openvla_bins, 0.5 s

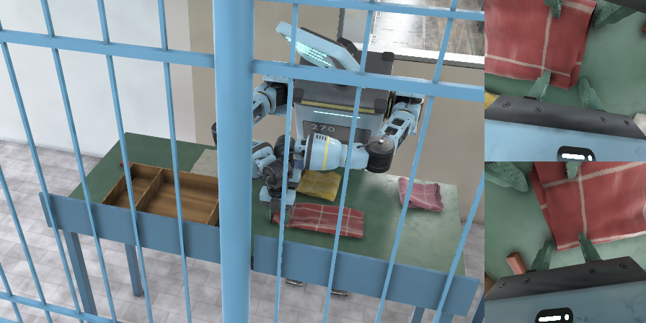R 120 195 1731, 5 79 61, 96 13 -24, 50. L 145 138 1812, 1 89 46, -96 -12 25, 56. Base. Camera 1170, 0 -82 -58

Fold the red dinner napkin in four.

129 130 130 128 128 129 109 130 130 128 128 128 128 121 128 128 128
